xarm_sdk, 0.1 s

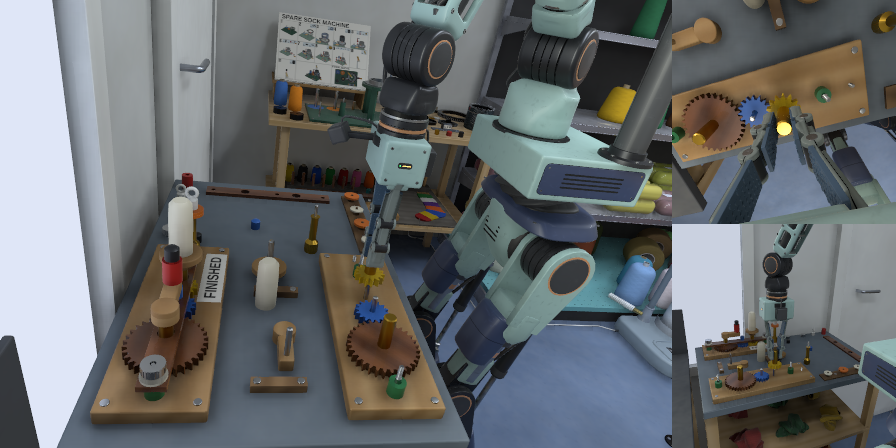R 382 257 110, 1 0 -100, -2 -100 0, 17. Base. Camera 572 824 447, -19 -87 -46, -98 14 15
arm.set_servo_cartesian([382.4, 257.5, 110.3, -180.0, -0.3, -1.2])
arm.set_gripper_position(106)
base.move(0.0, 0.0, 0.0)

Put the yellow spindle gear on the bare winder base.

arm.set_servo_cartesian([380.5, 259.3, 108.8, -179.9, -0.2, -1.3])
arm.set_gripper_position(46)
base.move(0.1, 0.0, 0.0)
